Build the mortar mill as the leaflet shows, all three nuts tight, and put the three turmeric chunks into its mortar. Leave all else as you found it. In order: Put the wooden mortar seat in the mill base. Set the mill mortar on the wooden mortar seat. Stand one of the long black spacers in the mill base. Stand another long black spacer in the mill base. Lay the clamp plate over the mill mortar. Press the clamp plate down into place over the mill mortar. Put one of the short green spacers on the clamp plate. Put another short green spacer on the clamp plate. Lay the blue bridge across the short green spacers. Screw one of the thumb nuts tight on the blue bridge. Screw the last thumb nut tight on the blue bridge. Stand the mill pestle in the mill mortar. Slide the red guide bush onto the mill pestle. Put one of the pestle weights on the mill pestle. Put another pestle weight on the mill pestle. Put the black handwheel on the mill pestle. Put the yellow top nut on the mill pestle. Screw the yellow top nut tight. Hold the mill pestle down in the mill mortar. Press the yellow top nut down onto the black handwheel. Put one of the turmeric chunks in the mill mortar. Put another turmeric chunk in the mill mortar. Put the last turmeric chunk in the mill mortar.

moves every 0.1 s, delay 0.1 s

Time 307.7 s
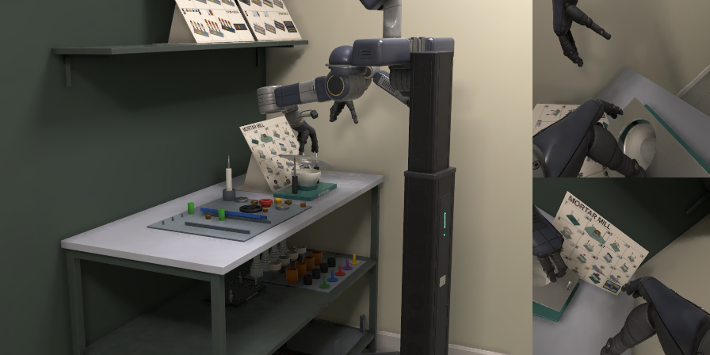C512 R578600998500600500420500560096t515488623i521606624m504606625r487607622l472604602e662589958 L539627961500600504443503418096t520512623i524399626m506399626r490460566l478460559e504565864

L499493501494496500500t498495501i500502500m500500499e505487510
L496497502489494501500t499489500i499503500m500504499r500500499l501500499
L497500502488494502500t500497500i500503500m500503500r500500501l501501500
L498500502487494503500t500499499i500502499
L499500501488495503500m500501500r500500501
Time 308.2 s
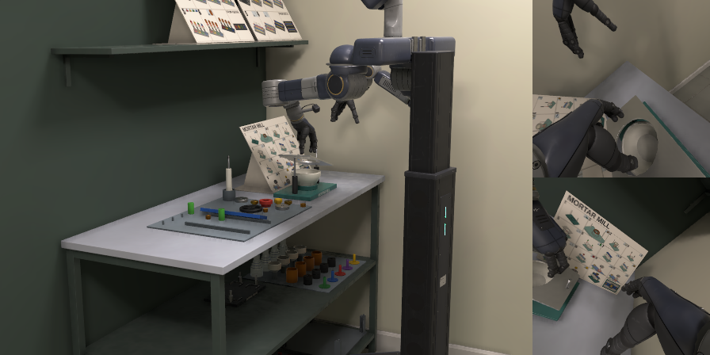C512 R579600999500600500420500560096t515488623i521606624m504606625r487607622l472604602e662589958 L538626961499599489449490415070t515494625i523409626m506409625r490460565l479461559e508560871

L499500500491496502500t500489500i500504500m500506500r500499498l500500499
L498501500494497501500t500499500i500502500m501500500r500499500l500500501
L498501499496498501500m500499500l500500501
Lr500500501l500500501
hold
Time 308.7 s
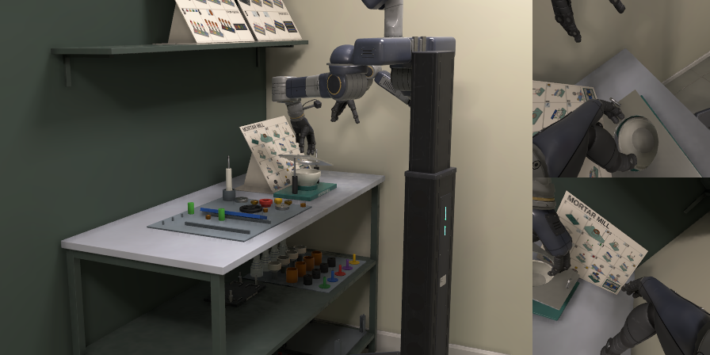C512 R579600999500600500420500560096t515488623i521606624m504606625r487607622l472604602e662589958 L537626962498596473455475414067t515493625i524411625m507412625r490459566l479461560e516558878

L500500499500500501500
hold
L501499498500500500500
hold
L501500498
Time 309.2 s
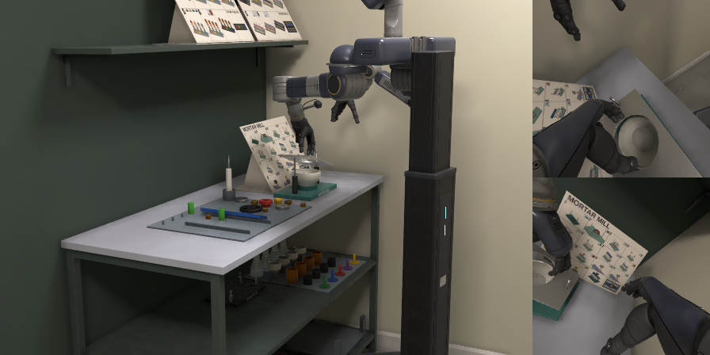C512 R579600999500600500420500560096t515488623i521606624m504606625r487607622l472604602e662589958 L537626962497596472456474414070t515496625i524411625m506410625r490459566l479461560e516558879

L502504497500500502500
L503510496499500504500
L504513495499500505500
L503513494499500504500
L501511495
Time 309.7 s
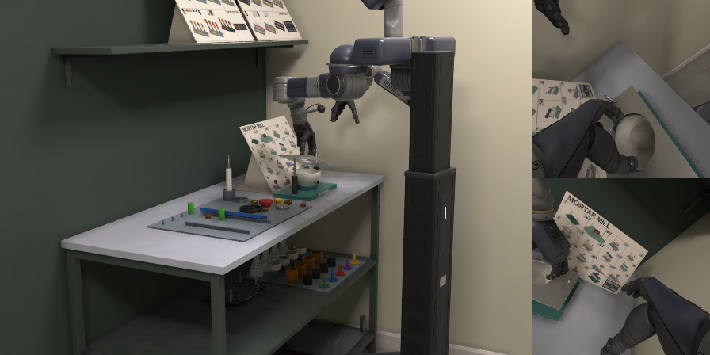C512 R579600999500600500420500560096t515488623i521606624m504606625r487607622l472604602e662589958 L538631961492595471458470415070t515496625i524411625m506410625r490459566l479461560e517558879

L499508496500500501500
L499504497e501499500
L500501497
hold
hold
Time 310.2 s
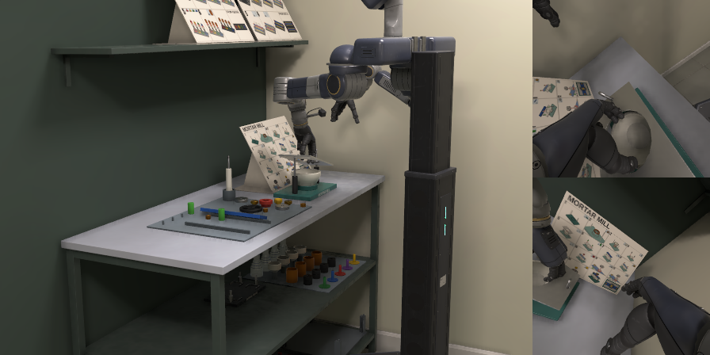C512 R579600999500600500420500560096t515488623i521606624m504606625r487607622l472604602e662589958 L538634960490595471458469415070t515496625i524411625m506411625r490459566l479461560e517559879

L501500498t500503500i500496500m500496500
L500501498t500512500i500488500m501486500
L500500498t500516498i500484499m501478499
L500499497t500514498m501475499
Lt500518496i500487497m500473497
L500500498t500523494i500488496m500473495
L501500498t500527492i500487495m500471494
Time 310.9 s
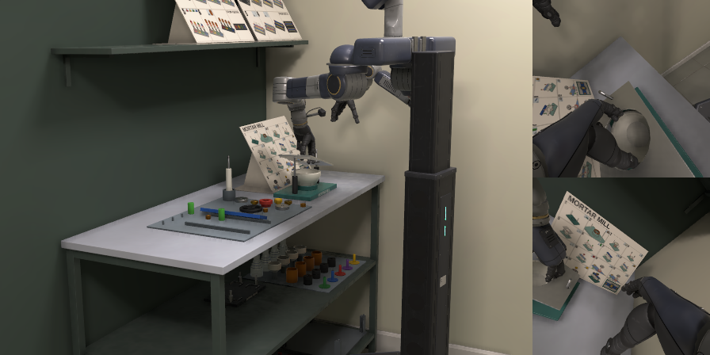C512 R579600998500600500420500560096t515488623i521606624m504606625r487607622l472604602e662589958 L537633959490595470458469415077t515495627i524402627m507405627r490459566l479461560e516559879

L501500498t500531490i500487495m500470493
L500500497t500535489i500486495m500469492
Lt501537488i500485494m500468491
L500501497t501540486i500484493m500467489
Lt501543484i501484493m500466488
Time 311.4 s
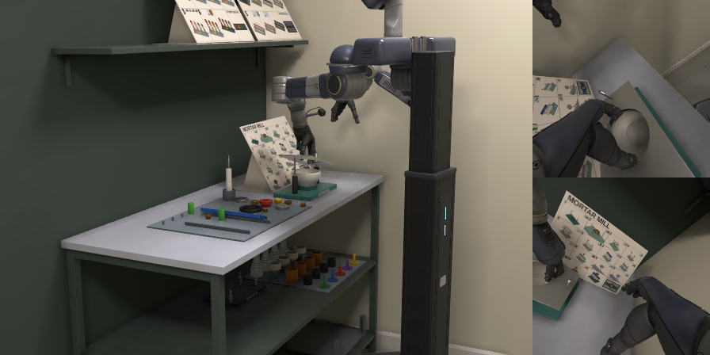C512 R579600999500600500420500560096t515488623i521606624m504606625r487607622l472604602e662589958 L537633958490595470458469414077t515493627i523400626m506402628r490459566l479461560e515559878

Lt502546482i501483492m500465487
Lt502549479i501482492m500464487
Lt503550478i501481492m500462487
Li501480491m500462486
Lt503550478i501479491m500461486
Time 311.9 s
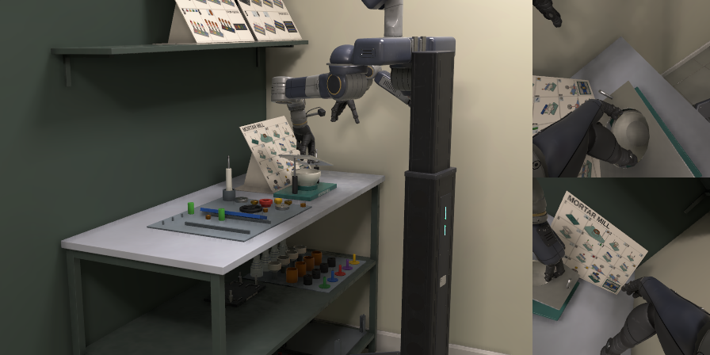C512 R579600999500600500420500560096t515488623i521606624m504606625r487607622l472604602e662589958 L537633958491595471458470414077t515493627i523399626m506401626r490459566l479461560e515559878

Lt504550478i501478490
Lm499461486
Lt504551478i501477489
Lt505551478
L501501498i501477489
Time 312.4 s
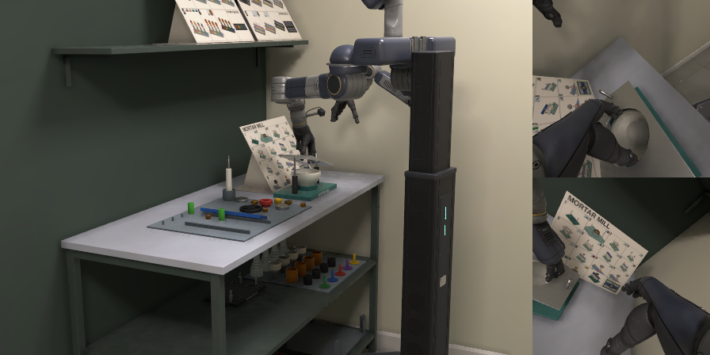C512 R579600998500600500420500560096t515488623i521606624m504606625r487607622l472604602e662589958 L537633958490595471458470414078t515492627i524398625m507400626r490459566l479461560e515559878

Li501476489
Lt506552478i501478490
Li500479491m498462486
Li500481492
Li500482492
L501501498501500500500t507552478i500483493
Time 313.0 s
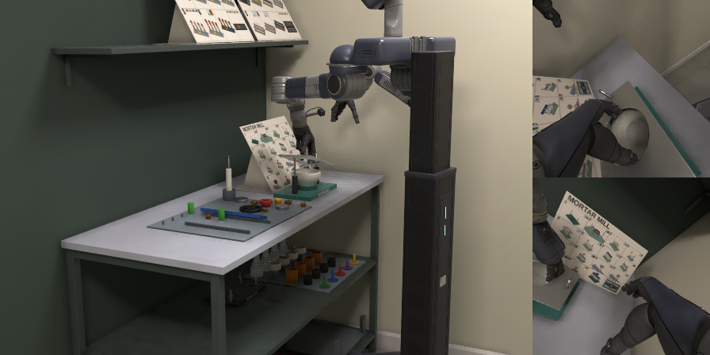C512 R579600998500600500420500560096t515488623i521606624m504606625r487607622l472604602e662589958 L537633958490595471458469415078t516491627i524398625m507399627r490459566l479461560e515559878

Li500484493
L501499497502500499500t506552478i500485495
L501498496503500499500t507552478i500487495m497463485
L501497496503500499500i500488496
L501496495503500499500i500490496
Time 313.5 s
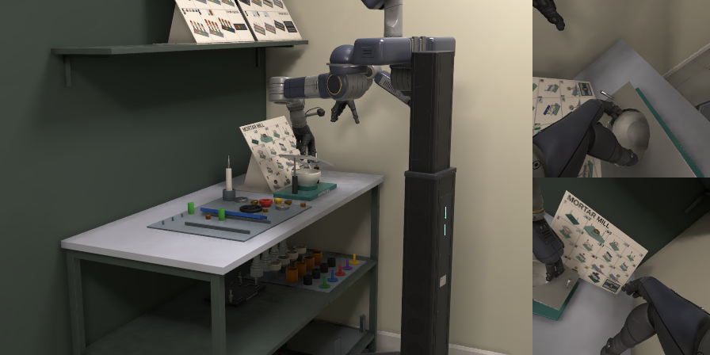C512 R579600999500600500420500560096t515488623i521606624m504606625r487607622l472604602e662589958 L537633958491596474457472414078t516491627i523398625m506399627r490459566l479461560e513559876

L500495495504500498500t508552478i500491497m498463486
Li500492497
L499498493500500500500t506549478i500499501m500480493
L496496490i501504502m502520508
Lt504541479m502527511
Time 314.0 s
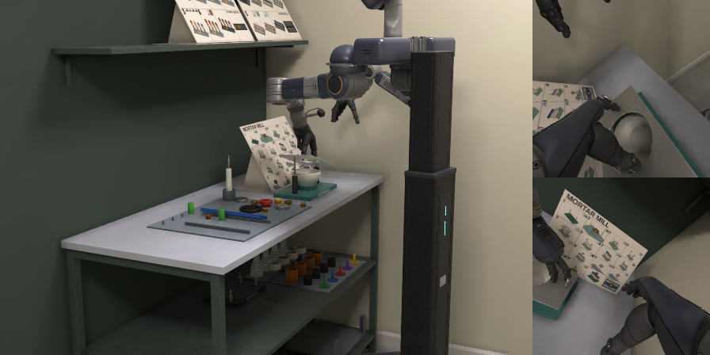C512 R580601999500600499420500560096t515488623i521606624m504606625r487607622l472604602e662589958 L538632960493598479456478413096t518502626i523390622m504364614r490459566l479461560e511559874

Lt504541479m501523508
hold
hold
Lt504543478
hold
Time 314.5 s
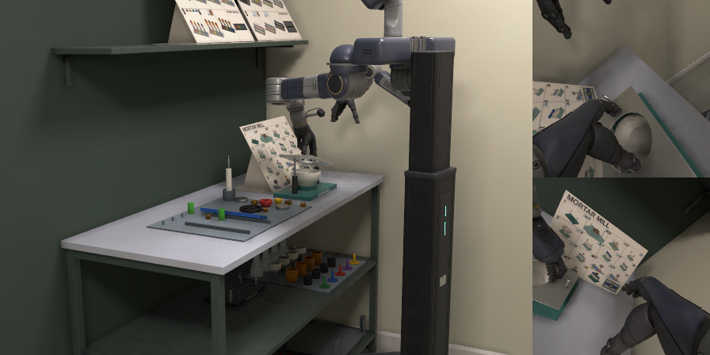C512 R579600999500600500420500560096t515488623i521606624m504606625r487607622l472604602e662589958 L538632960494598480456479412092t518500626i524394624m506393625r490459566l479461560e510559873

L495496489
Lt503543479
Lt502543479
Lt501543479
hold
Lt501543479
Lt500543479
hold
hold
Lt500543479
hold
Lt499543479
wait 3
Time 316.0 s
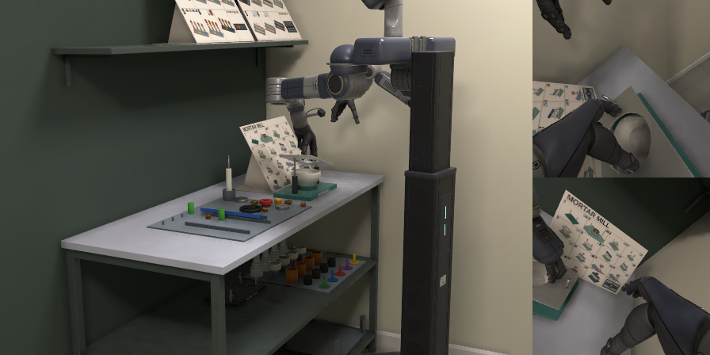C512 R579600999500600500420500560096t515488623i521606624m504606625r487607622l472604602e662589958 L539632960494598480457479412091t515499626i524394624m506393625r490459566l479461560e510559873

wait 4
Lt500542479
hold
Lt501542480
hold
hold
hold
Lt501541481
hold
Lt500541481
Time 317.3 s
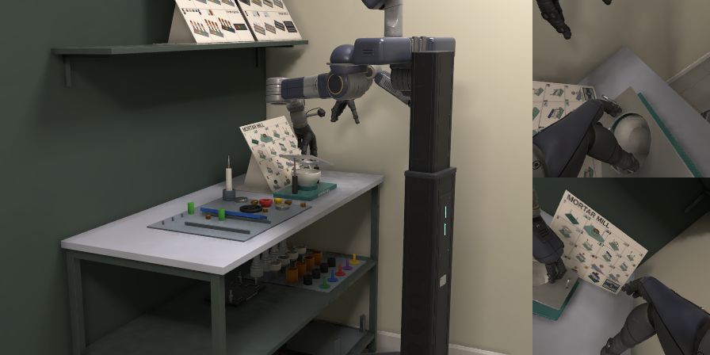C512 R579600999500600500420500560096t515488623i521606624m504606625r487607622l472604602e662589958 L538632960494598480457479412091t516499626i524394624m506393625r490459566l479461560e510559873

hold
hold
Lt499542481
Lt499542480
hold
Lt500542480
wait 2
Lt501542480
hold
Lt501542480
Ri501500500r500495501 Lt501542480
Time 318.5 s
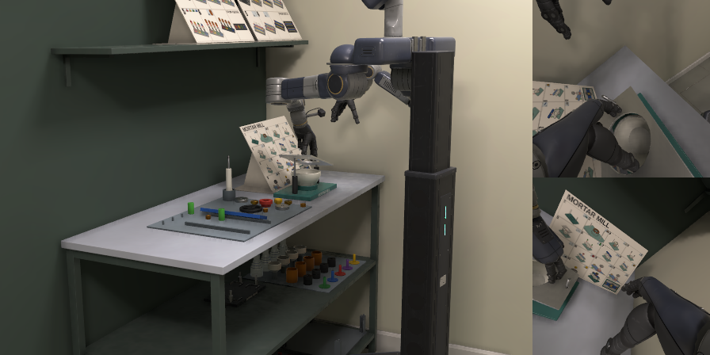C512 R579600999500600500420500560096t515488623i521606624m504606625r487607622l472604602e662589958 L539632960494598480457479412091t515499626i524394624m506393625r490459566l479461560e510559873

Rm501500500r500472499l501485506
Ri502500500m502500500r501440477l505454502 Lt500542480
Rr502441452l507437478
Rr505466447l506452454
Rr502492467l504481457
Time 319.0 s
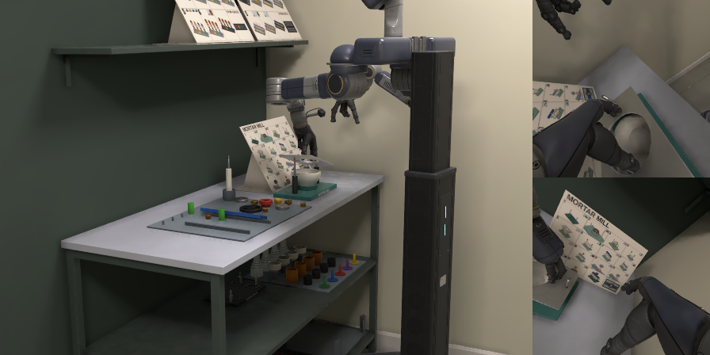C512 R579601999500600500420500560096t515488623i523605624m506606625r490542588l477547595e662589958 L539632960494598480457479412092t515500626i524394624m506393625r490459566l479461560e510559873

Rl500499478
Rl501500496
Rr500500499l501500497
Rr500500499l501500498
Rt500504501i501493501m500496500l500501498 Lt500522493i500508502m500505500
Rt500505501i501492501m500495500 L493497490t500502498i500517502m500513500
R500498496t500504501i500493501m500495500 Lt500498498
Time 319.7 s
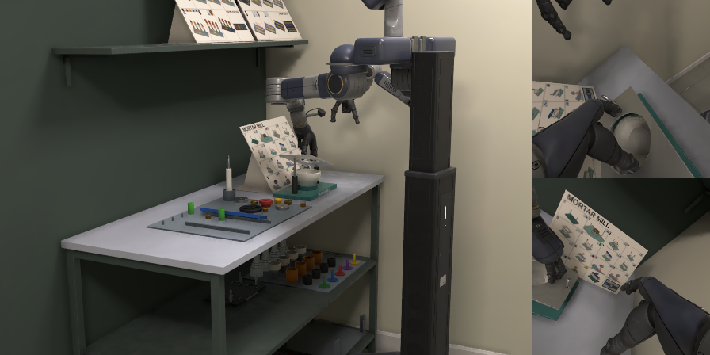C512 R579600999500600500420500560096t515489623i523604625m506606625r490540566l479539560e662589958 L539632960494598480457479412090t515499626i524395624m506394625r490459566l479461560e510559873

Rt500506500i500497500m500495500 Li500511500m500512500
R500500498500499500500t500505500m500495500 Li500508500m500512500
R498502499500496501500t500504501i500498500m500498500 Lt499504498i500503500m500510500
R495502498499491502500t500510501i500495500m500495500r500500498l500500498 Lt498503499i500503500m500505500
R492503495499487503500t500501500i500501500m501499500r500500499l500500499 Lt498500500i500500499m501500500
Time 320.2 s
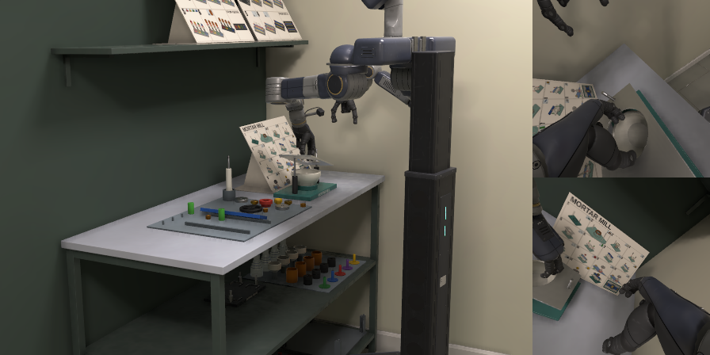C512 R579601998499600500418499558085t515497624i524596625m506598625r490540566l479539560e662589958 L537632957493597478457477413059t517488625i524415626m506414625r490459566l479461560e510559873

R490504493499484504500t500499499i500502500r500500501 Lt499493499i500504499m500502499r500500498l500499498
R490505493499482504500r500500501l500500501 Lt500488499i499506500m500506499r500500497l501500497
R490505494499482504500 L500497498t500503500i500501500m500501500r499500500l500500501
R490506494499482504500t500499500 L501489499l500500501
R490506494499482504500 L501478499r500500502
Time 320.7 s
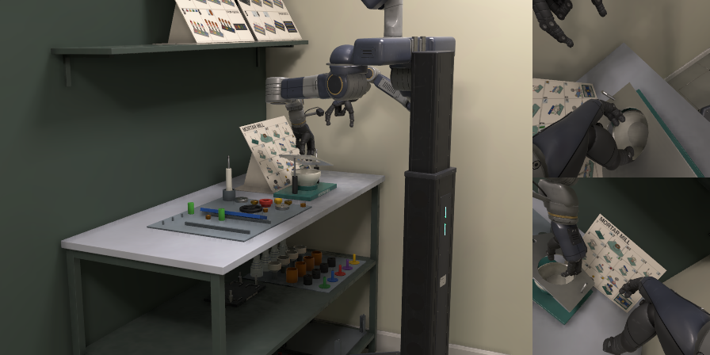C512 R573603996493600496405495531084t515498624i524596626m507597625r490540566l478539559e660592957 L536631957493597478457477413047t515481624i523420625m506419625r490460564l479461558e510559873

R490505494498483504500 L499468498e497480499
R490505494498483504500 L497462497501498500500
R490505493499482504500 L491468492502492500500
R490506493499482503500e489496509 L484478488503485501500
R489506494499482503500e488495510 L480489487503483501500
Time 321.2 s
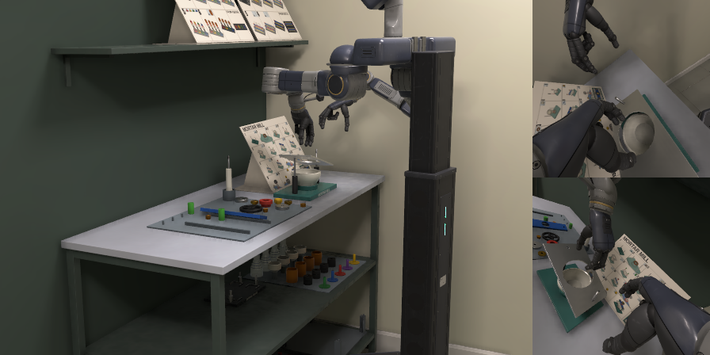C512 R567607993488599490401487497084t515497624i524596626m507597625r490540566l478539560e654593960 L535616956494598479462478410058t515490625i524417625m506416625r490460566l479461559e507549870

R489505494499482504500e485496509 L480497487503483500500
R490506494499483504500e484496509 L480500487504482501500
R490506494499483504500 L480501487504482501500
R490505494498482504500 L480501486503482501500
R490505494498482504500 L480500486503482501500
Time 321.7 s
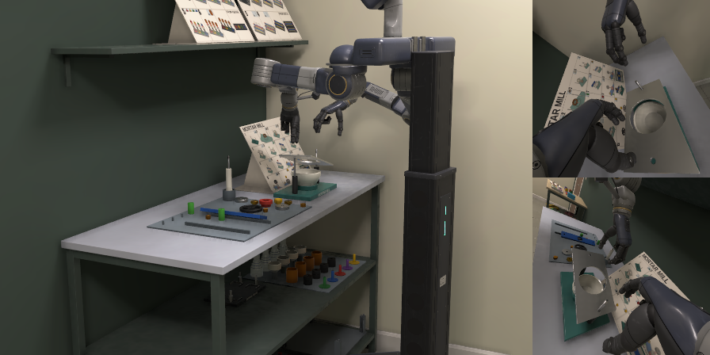C512 R561611990485597483409480464084t515497624i524596626m507597625r490540566l478539560e647591964 L524614950498599484495484401058t515490625i524417625m506416625r490460566l479461559e499542859

R489506494499482504500 L480500487504483501500e495488487
R489506494499482503500 L480501487504483501500
R490506494499483503500 L480501486503482501500
R489508493499483504500 L481500487503482501500
R489510492499482504500 L481500487503482501500
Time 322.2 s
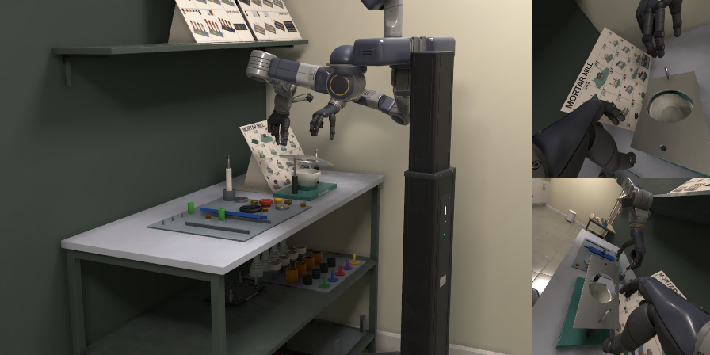C512 R555614987485596475428472436084t515497624i524596626m507597625r490540566l478539560e634587970 L512614944501600491529491405058t515490625i524417625m506416625r490460566l479461559e496536851

R489512492499482504500 L481501487504483501500e498493492
R489516491499484503500 L480502486504483501500e498494492
R489521489499486503500 L481503487503483501500e498499495
R492525489500490502500 L484508488502485501500e499503499
R495526490 L488511491502488501500
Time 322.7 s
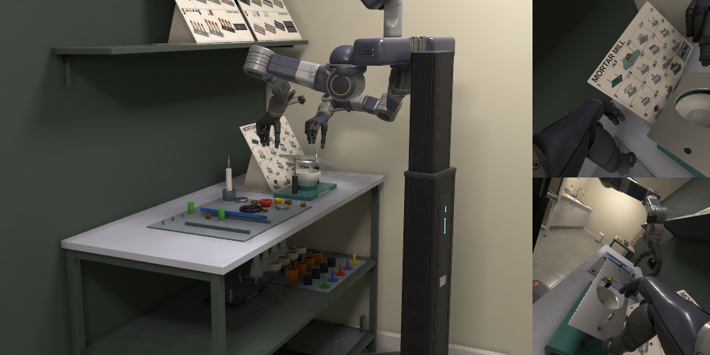C512 R549623983487594468454466418084t515497624i524596626m507597625r490540566l478539560e619584971 L501615937501600498559498419058t515490625i524417625m506416625r490460566l479461559e495533846

R498521492500499500500 L493512494502493500500
R500514494 L498511496501497500500
R500507496 L500506498
L500502499
R500499498
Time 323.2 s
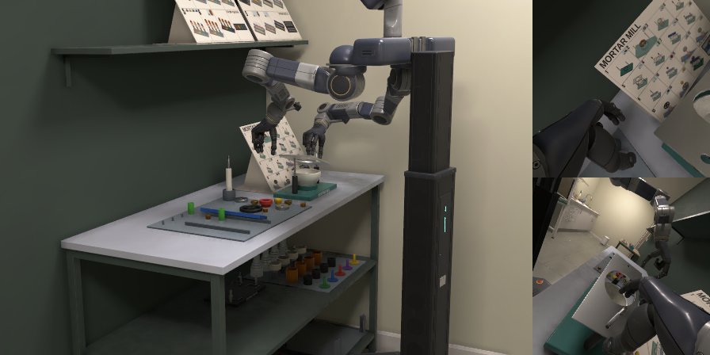C512 R547633980488594467458465416084t515497624i524596626m507597625r490540566l478539560e616587969 L498621935501600500568500427058t515490625i524417625m506416625r490460566l479461559e494536846

hold
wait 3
R501499498
R502498497 L501499499
hold
hold
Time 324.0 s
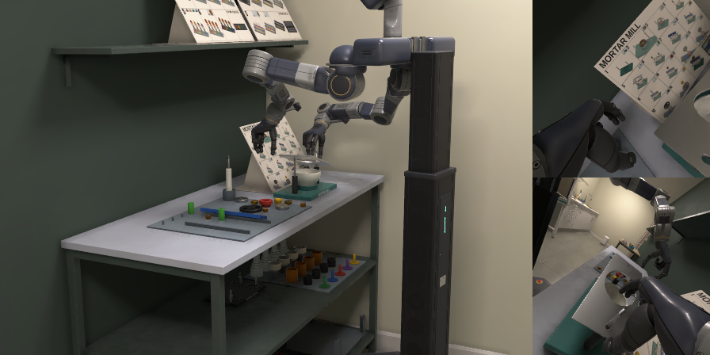C512 R547633979488594467458465416084t515497624i524596626m507597625r490540566l478539560e616588969 L497621935500600500568500427058t515490625i524417625m506416625r490460566l479461559e494536846

hold
R500506497500499500500
R499513495500498500500
R499515494
R500514494500499499500
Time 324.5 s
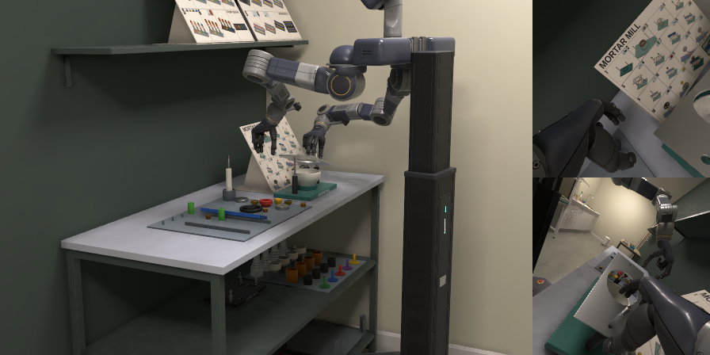C512 R547636979489594467459465416084t515497624i524596626m507597625r490540566l478539560e615588968 L498621935500600500568500427058t515490625i524417625m506416625r490460566l479461559e494536846

R500511495
R500507496500500500500e496498500
R500503497
hold
hold
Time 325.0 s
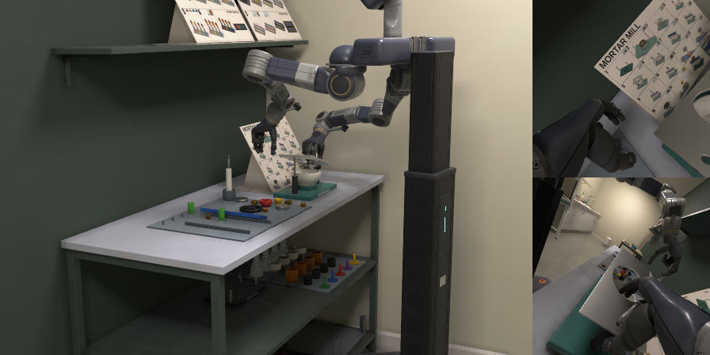C512 R547642977490594466459465416084t515497624i524596626m507597625r490540566l478539560e613589968 L497621935500600500568500427058t515490625i524417625m506416625r490460566l479461559e494536846

R500499498t500505500i500496500m500496500
R500500498t500506500m500495500
Rt500506500i500496500m500495500
R501499498t500505500i500496500m500495500
Rt500505500i500495500m500495500
Rt500505500m500495500
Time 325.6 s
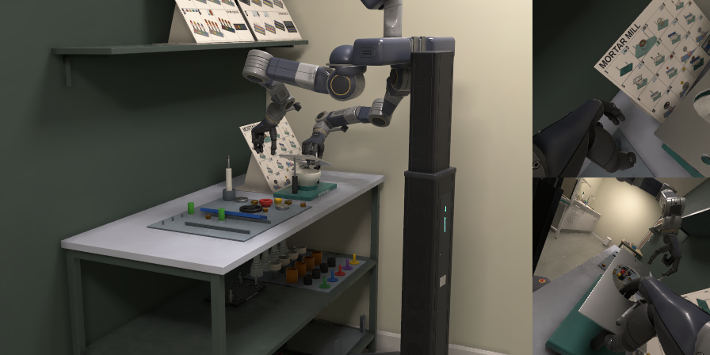C512 R547642977490594466459465416072t515504624i524592626m507591625r490540566l478539560e613589967 L497621935500600500568500427058t515490625i524417625m506416625r490460566l479461559e494536846

Rt500501500i500496500m500495500
Ri500495500m500495500
Rt500499500m500495500
Ri500495500m500495500
Ri500495500m499500500
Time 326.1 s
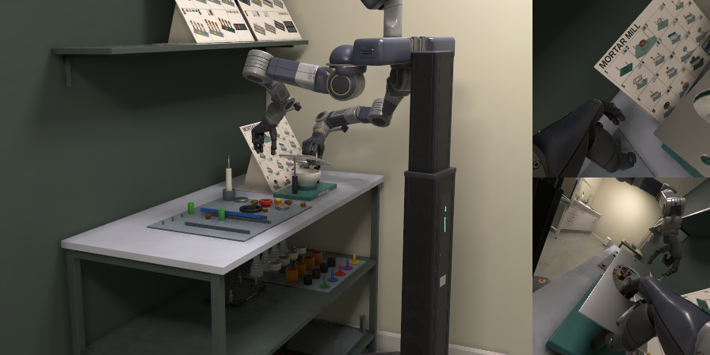C512 R547642977490594466459465416064t515505624i524585625m507584625r490540566l478539560e613589967 L497621935500600500568500427058t515490625i524417625m506416625r490460566l479461559e494536846

R501498499t500502500i500500499m500499500
Rt500515500i500496500m500494499r500500499l501500499
Rt501528497i499489499m500487497r500500497l501500497
Rt502536494i499483498m499483495
Rr500500497l501500497
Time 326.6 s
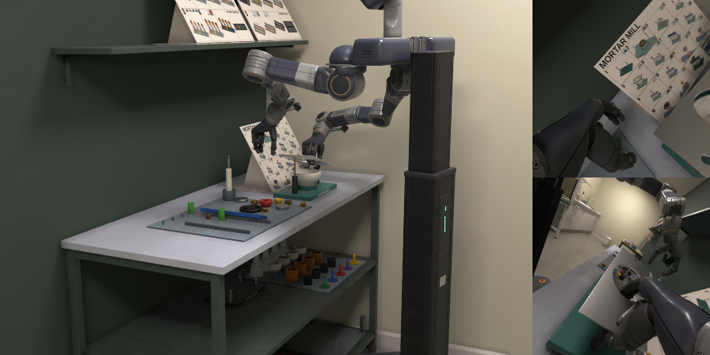C512 R547642977490594466459465416059t515508624i524583625m507582625r490540564l479539558e613589967 L497621935500600500568500427058t515490625i524417625m506416625r490460566l479461559e494536846

Rt502534494i498481498m499482496r500500497l501500497
Rr500500497
R501495498r500500497l500500498
R500493498501500500500r500500497l500500498
R500492498502500500500
R500490498503501500500
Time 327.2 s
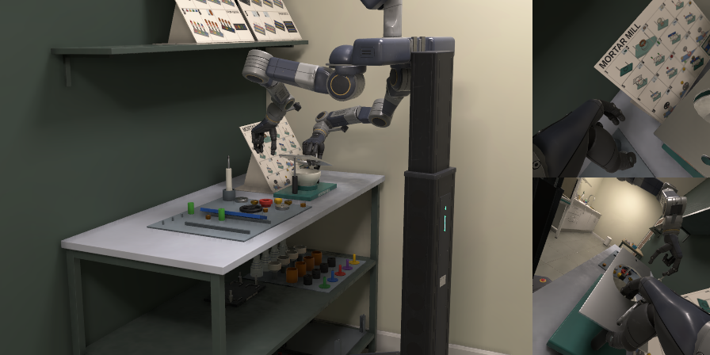C512 R547642977490594467459466415057t515508624i523582625m506580625r490540560l479539554e614589967 L497621935500600500568500427058t515490625i524417625m506416625r490460566l479461559e494536846

R500488498503501499500t503536493r500501498l500501499
R500486498503501499500
R500485498503500500500
R500484498503500500500t503538493r499501499l500501499
hold
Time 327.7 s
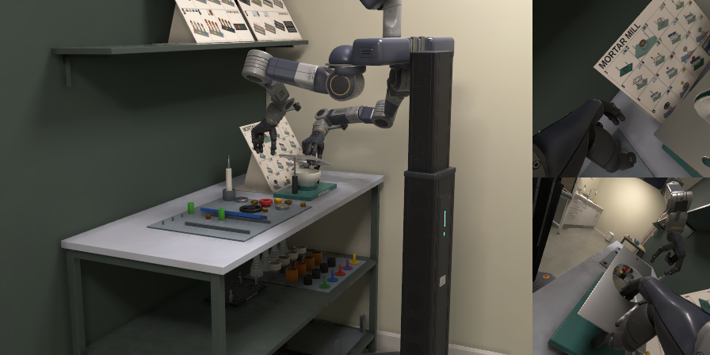C512 R547641977492596472458471414059t515506625i523581626m506579626r491541557l479540552e617590967 L497621936501600500568500427058t515490625i524417625m506416625r490460566l479461559e494536846

hold
R500486499i499483497r500502499l500501499
hold
hold
L508492499
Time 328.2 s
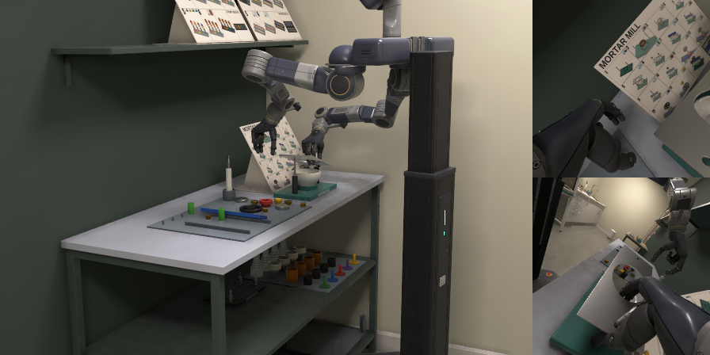C512 R547641977493596474458474413060t515505625i523581626m506580627r490543556l478542551e618590968 L497621935500600500568500427058t515490625i524417625m506416625r490460566l479461559e494536846

L516486502
L529490507e508495517
L540498510e512500527
L540501510
L534502507
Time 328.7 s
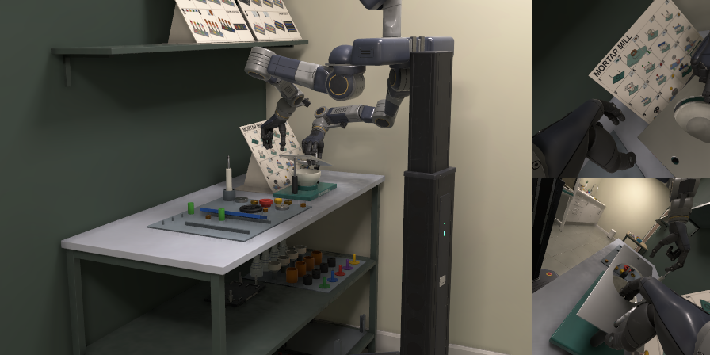C512 R547641977493597475458474413060t515505625i523581626m506580627r490543556l478542551e618590968 L509618939500600500568500427058t515490625i524417625m506416625r490460566l479461559e497534853

L522506503
L511510500
L504510498
L502507497
L501505497e502504504
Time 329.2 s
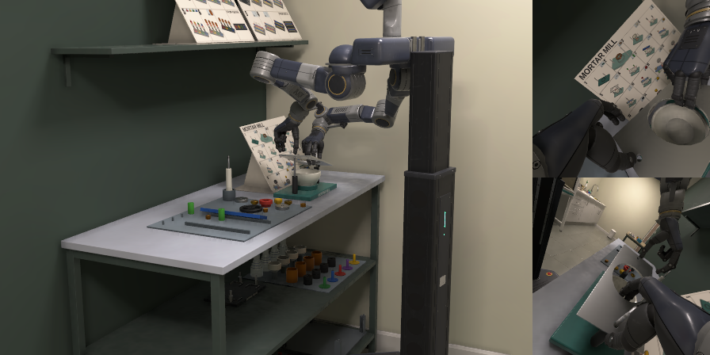C512 R547641977493597475458474413060t515505625i523581626m506580627r490543556l478542551e618590968 L519622943500600500568500427058t515490625i524417625m506416625r490460566l479461559e500538860

L501507496e503503505
L500507496e502504504
Le500507502
L500507495
Lt503499500
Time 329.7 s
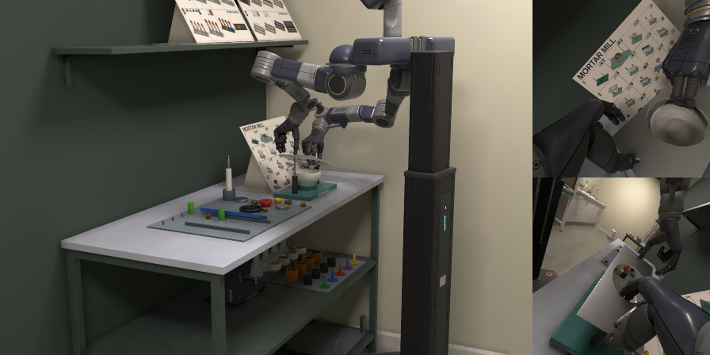C512 R547641977493597475458474413060t515505625i523581626m506580627r490543556l478542551e617590968 L519623943501600499568499427059t513490624i524417625m506416625r490460566l479461559e501538861

hold
R500490499
R501492499 L500505495
R501495499 L498495495t503499501
R501497499 L493484493t503499501
R501497498 L477481489t501500500e493487483
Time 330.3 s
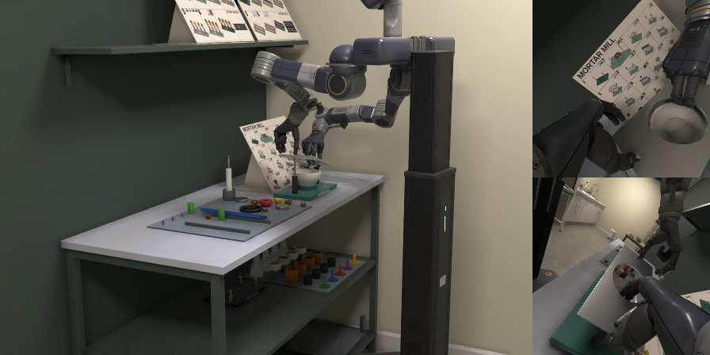C512 R547641977493596474458474413060t515506625i523581626m506579627r490543556l478542551e617590968 L519622943501600499568498427058t516489624i524417625m506416625r490460566l479461559e500538860

R501498498 L463487485501500501500t499500500e489489475
L460493484e488496474
L465497486e491499479
R501497499499501501500 L475498490
R501497499498503500500 L485498493
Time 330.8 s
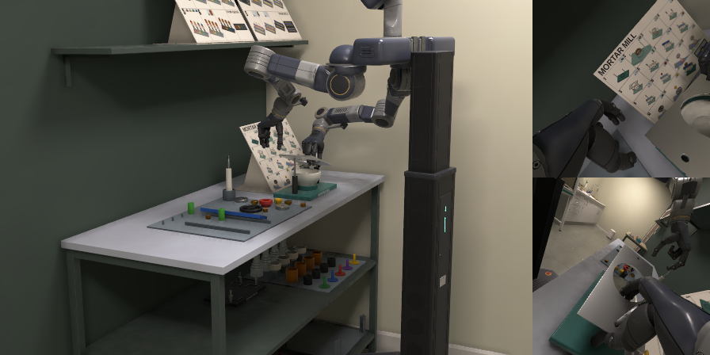C512 R547641977492596475458474413059t515506624i523581626m506579626r490543556l478542551e617590968 L502617936500600500568500427058t516489625i524417625m506416625r490460566l479461559e495533848

R500497499498504500500 L493498496
R500497499498505499500 L498499498
R499497499498507499500
R499497500498508499500
R498497500498509499500
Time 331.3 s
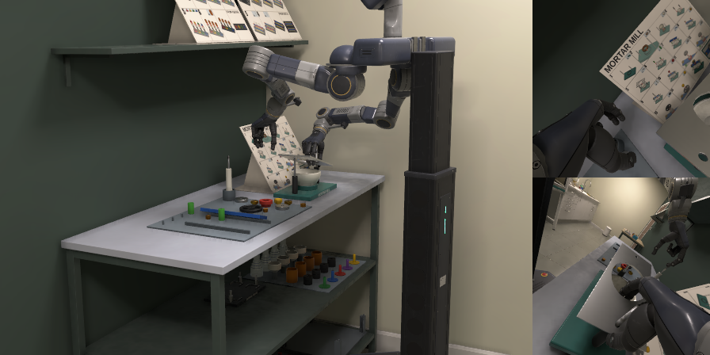C512 R547641977493596474451474417059t513506624i524581626m506579626r490543556l478542551e619591967 L497616935500600500568500427058t516489625i524417625m506416625r490460566l479461559e494533845

R498497500498509498500
R498497500498509498500t506538493
R498497500498509499500e505500500
R498497500498509499500t509538493
R498497500498509498500
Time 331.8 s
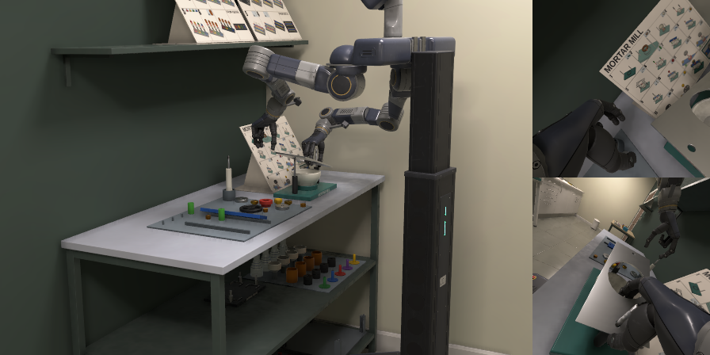C512 R546641977493596474439475425058t511507624i525580626m507579626r490543556l478542551e622593966 L497616935500600500568500427058t516489625i524417625m506416625r490460566l479461559e494533845

R497497500498509498500
R497497500498509499500t512538493
R498496500498509499500
R497496500498508499500t514538493
hold
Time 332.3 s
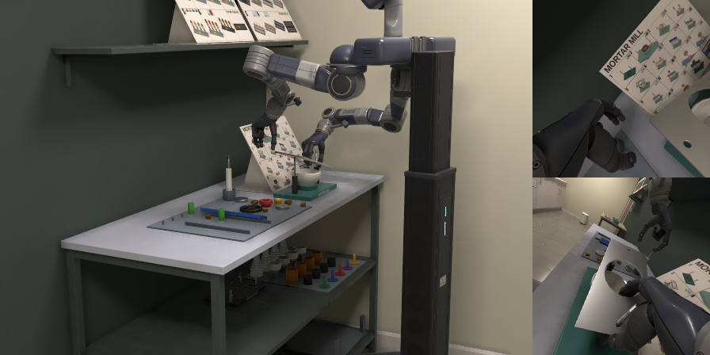C512 R546642977494596474430477432057t509507624i525580625m508578625r490543556l478542551e625594965 L498616935500600500568500427058t516489625i524417625m506416625r490460566l479461559e494533845

R498496501499505500500t517538493
hold
hold
R498496500t518538493 L510499504503501502500
L522499511505502505500
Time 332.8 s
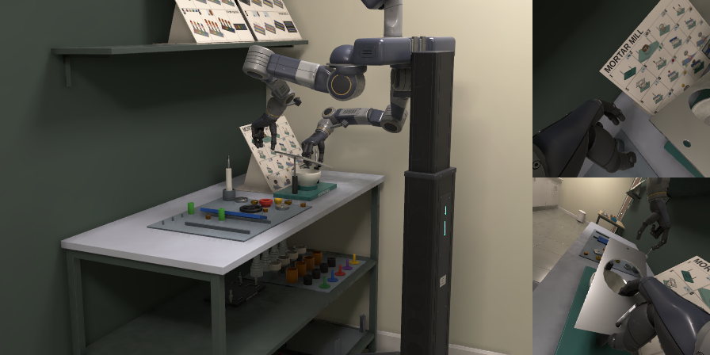C512 R546642978494596474428478434057t510507624i525579625m508578625r490543556l478542551e625595965 L497616935500600500568500427058t516489625i524417625m506416625r490460566l479461559e494533845

Rt519539492i497485497 L532500517507503507500e508505522
L536500520509505507500e510507525
L532502517508504506500e510512524
L525506512506503505500e508512519
Rt518539492m496486496 L514510506
